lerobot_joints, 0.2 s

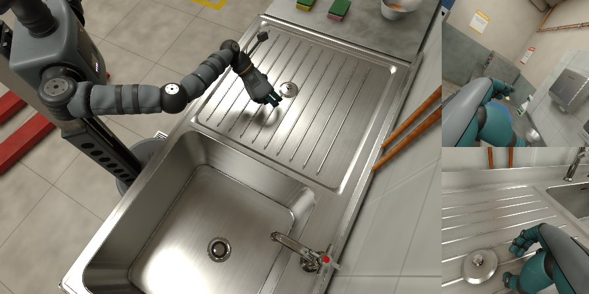R joints 78 13 -92 56 -144 85 -35, 646 -159 305, 52 5 -85, 10 -99 0, 33, tips 15 23 124, 24 71 125, 6 71 125, -10 41 66, -21 39 60. L joints 77 81 -34 144 -142 79 -44, 432 243 698, 88 -44 -16, -47 -84 -28, 96, tips 15 12 123, 21 -106 124, 4 -106 125, -13 -107 122, -28 -104 102. Torso joints 742. Camera 403 -682 1107, 2 43 -90, 97 -24 -9
{"right_j1.pos": 78.4, "right_j2.pos": 13.1, "right_j3.pos": -91.7, "right_j4.pos": 56.0, "right_j5.pos": -144.4, "right_j6.pos": 85.4, "right_j7.pos": -34.9, "right_grip.pos": 35, "right_thumb_x.pos": 15.0, "right_thumb_y.pos": 22.9, "right_thumb_z.pos": 124.2, "right_index_x.pos": 23.6, "right_index_y.pos": 71.1, "right_index_z.pos": 125.2, "right_middle_x.pos": 6.0, "right_middle_y.pos": 71.3, "right_middle_z.pos": 125.2, "right_ring_x.pos": -9.8, "right_ring_y.pos": 40.6, "right_ring_z.pos": 66.4, "right_little_x.pos": -20.7, "right_little_y.pos": 39.0, "right_little_z.pos": 59.7, "left_j1.pos": 76.9, "left_j2.pos": 81.5, "left_j3.pos": -34.4, "left_j4.pos": 144.1, "left_j5.pos": -141.6, "left_j6.pos": 79.0, "left_j7.pos": -43.7, "left_grip.pos": 100, "left_thumb_x.pos": 15.0, "left_thumb_y.pos": 12.0, "left_thumb_z.pos": 123.1, "left_index_x.pos": 21.1, "left_index_y.pos": -105.6, "left_index_z.pos": 124.2, "left_middle_x.pos": 4.0, "left_middle_y.pos": -106.2, "left_middle_z.pos": 125.3, "left_ring_x.pos": -12.6, "left_ring_y.pos": -106.9, "left_ring_z.pos": 121.5, "left_little_x.pos": -28.2, "left_little_y.pos": -104.4, "left_little_z.pos": 102.2, "t1.pos": 741.5}

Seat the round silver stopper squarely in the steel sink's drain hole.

{"right_j1.pos": 78.4, "right_j2.pos": 13.0, "right_j3.pos": -91.7, "right_j4.pos": 55.8, "right_j5.pos": -144.5, "right_j6.pos": 85.2, "right_j7.pos": -34.9, "right_grip.pos": 35, "right_thumb_x.pos": 15.2, "right_thumb_y.pos": 23.1, "right_thumb_z.pos": 124.2, "right_index_x.pos": 23.6, "right_index_y.pos": 70.7, "right_index_z.pos": 125.3, "right_middle_x.pos": 6.0, "right_middle_y.pos": 70.8, "right_middle_z.pos": 125.3, "right_ring_x.pos": -9.9, "right_ring_y.pos": 40.7, "right_ring_z.pos": 66.5, "right_little_x.pos": -21.1, "right_little_y.pos": 38.9, "right_little_z.pos": 60.0, "left_j1.pos": 76.9, "left_j2.pos": 81.5, "left_j3.pos": -34.4, "left_j4.pos": 144.1, "left_j5.pos": -141.6, "left_j6.pos": 79.0, "left_j7.pos": -43.7, "left_grip.pos": 100, "left_thumb_x.pos": 15.0, "left_thumb_y.pos": 12.0, "left_thumb_z.pos": 123.1, "left_index_x.pos": 21.1, "left_index_y.pos": -105.6, "left_index_z.pos": 124.2, "left_middle_x.pos": 4.0, "left_middle_y.pos": -106.2, "left_middle_z.pos": 125.3, "left_ring_x.pos": -12.6, "left_ring_y.pos": -106.9, "left_ring_z.pos": 121.5, "left_little_x.pos": -28.2, "left_little_y.pos": -104.4, "left_little_z.pos": 102.2, "t1.pos": 741.5}
